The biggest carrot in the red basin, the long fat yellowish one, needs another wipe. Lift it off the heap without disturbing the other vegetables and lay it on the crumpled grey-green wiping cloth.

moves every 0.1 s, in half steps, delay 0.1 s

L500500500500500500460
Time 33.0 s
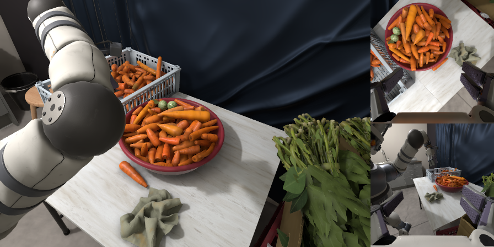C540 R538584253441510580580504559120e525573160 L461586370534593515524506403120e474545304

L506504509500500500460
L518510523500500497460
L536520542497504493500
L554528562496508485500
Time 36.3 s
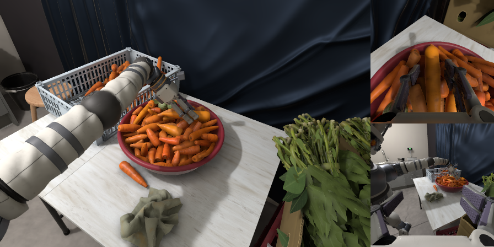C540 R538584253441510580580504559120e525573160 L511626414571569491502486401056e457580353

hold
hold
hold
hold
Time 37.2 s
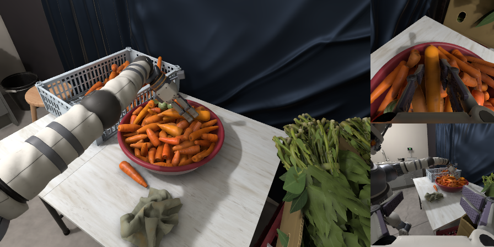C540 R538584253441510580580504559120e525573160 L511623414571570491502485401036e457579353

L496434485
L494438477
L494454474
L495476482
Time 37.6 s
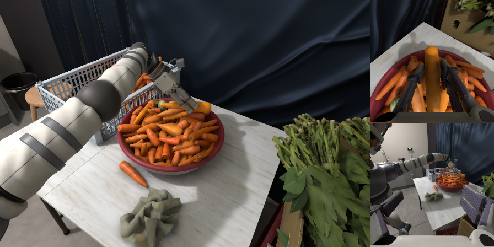C540 R538584253440510580580504559120e525573160 L510612410572569492502486401036e460569348

hold
hold
hold
hold
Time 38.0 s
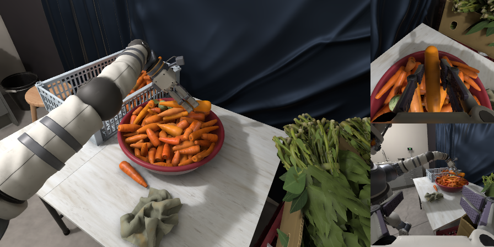C540 R538584253441510580580504559120e525573160 L510611410571570491502486401036e460568348

L494500484
L489500463500502500500
L483498434501506498500
L476500415503512500500
L471502399503516500500
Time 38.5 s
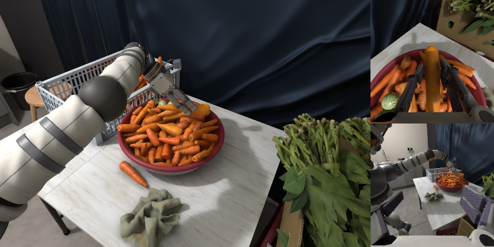C540 R538584253440510580580504559120e525573160 L507611401572568491500487401036e468561337

L468504392501518498500
L469506388501520498500
L467508389501520498500
L467512389501520498500
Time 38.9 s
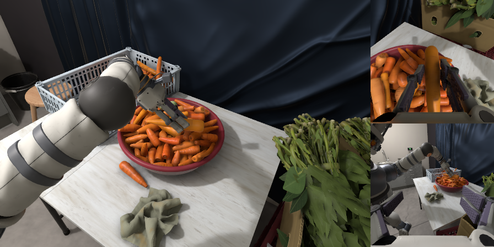C540 R538584253440510580580504560120e525573160 L501612380572567485489490401036e474554323

L467516389501520498500
L471520392501522498500
L470526393501522498500e507484451
L468534395501520498500e500480458
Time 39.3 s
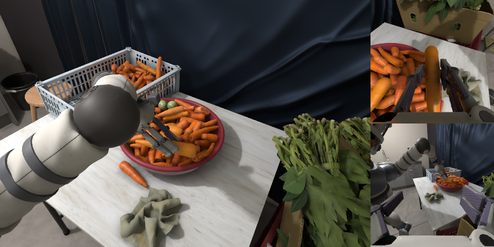C540 R538584253440510580580504559120e525573160 L495616358571566478477493403036e477551311

L471542399501520498500e502488465
L473554403502520497500e509504477
L475566414501520498500e505506496
L478578431501516498500e509518516
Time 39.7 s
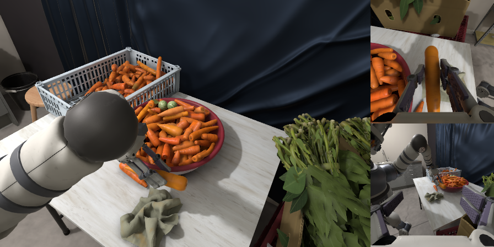C540 R538584253440510580580504559120e525573160 L489625338570565471465496407036e477551307

L484584450500510500500e518538527
L489576470e519542528
L493562485e516542526
L497544493e513534516
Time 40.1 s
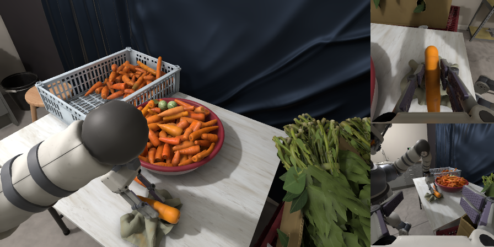C540 R538584253441510580580504559120e525573160 L486641329568565466459496409036e481559312

L498532496e508524513
L498518499502500501500
hold
hold
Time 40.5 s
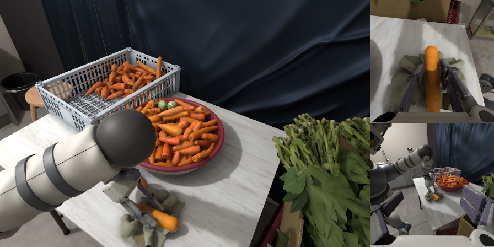C540 R538584253441510580580504559120e525573160 L486647328568565467459496409036e482562314

hold
hold
hold
L500500500500500500517
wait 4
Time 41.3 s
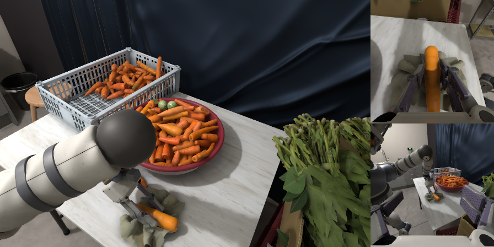C540 R538584253441510580580504559120e525573160 L486647328568566467459496409045e482562314

hold
hold
L495488504
L485474507
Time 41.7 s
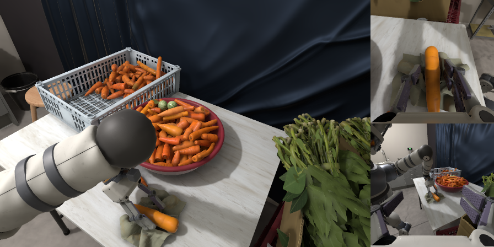C540 R538584253441510580580504559120e525573160 L486647328568566467459496409053e481561314

L474450513
L462430520500500500540
L457416523500500500540
L454414524498502499540
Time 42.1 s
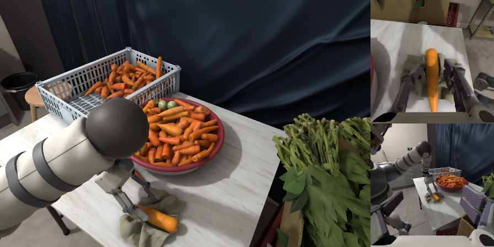C540 R538584253440510580580504559120e525573160 L480635332568566467460496409053e476552314

L461426521498502499540
L471446517498500499540
L484470509500500500540
L495488504500500500540
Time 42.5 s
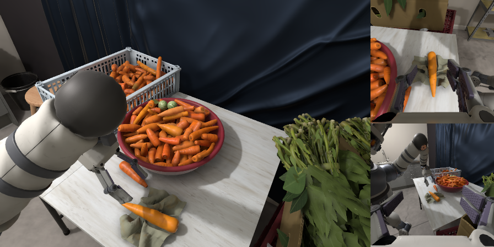C540 R538584253440510580580504559120e525573160 L472622335568565467459496409092e471545314

hold
L500500500
hold
hold
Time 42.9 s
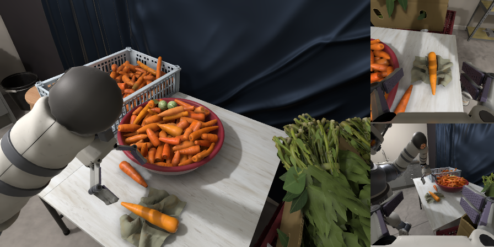C540 R538584253441510580580504559120e525573160 L472621336568565467459496409120e471545314

hold
hold
hold
hold
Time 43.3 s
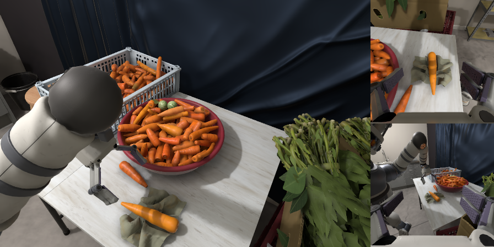C540 R538584253441510580580504559120e525573160 L472621336568565467459496409120e471545314

hold
hold
hold
hold
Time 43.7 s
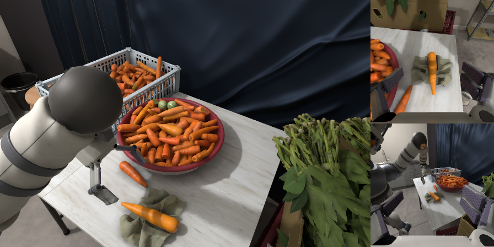C540 R538584253441510580580504559120e525573160 L472621336568565467459496409120e471545314

done
